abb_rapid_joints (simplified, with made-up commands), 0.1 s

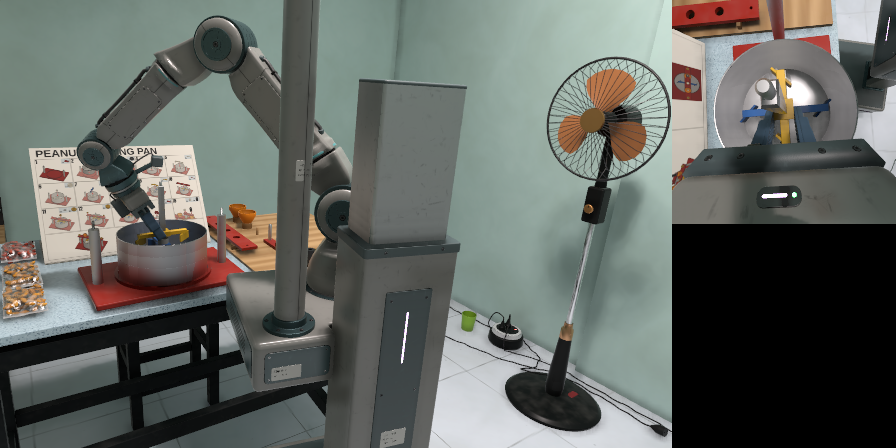R joints -60 35 0 99 -21 69 148, 350 351 119, 12 -47 -87, -97 -25 0, 27. Torso joints 401. Base. Camera -785 360 489, 89 -36 -29, -35 -93 7
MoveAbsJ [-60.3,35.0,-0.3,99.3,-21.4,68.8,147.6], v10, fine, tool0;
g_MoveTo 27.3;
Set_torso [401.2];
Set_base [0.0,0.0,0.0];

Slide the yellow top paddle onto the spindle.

MoveAbsJ [-60.3,35.5,-0.4,99.8,-21.4,67.8,147.9], v80, fine, tool0;
g_MoveTo 17.3;
Set_base [0.0,0.1,0.0];
